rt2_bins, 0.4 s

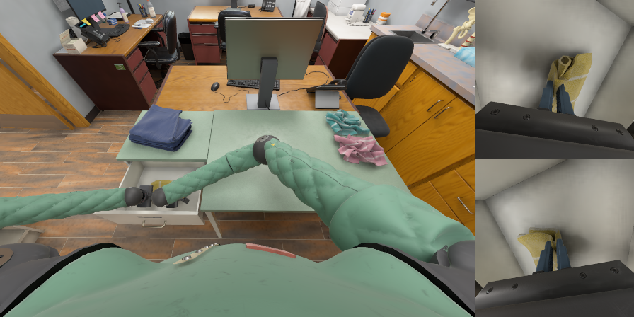R 483 336 644, 40 0 -92, -92 1 -40, 9. L 486 478 643, 40 0 -92, 92 -1 40, 9. Base. Head 0 54. Camera 133 9 1510, 58 -1 -82, 0 -100 1

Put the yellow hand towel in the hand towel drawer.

0 120 128 125 128 140 128 243 120 128 126 127 141 128 242 128 128 128 128 128
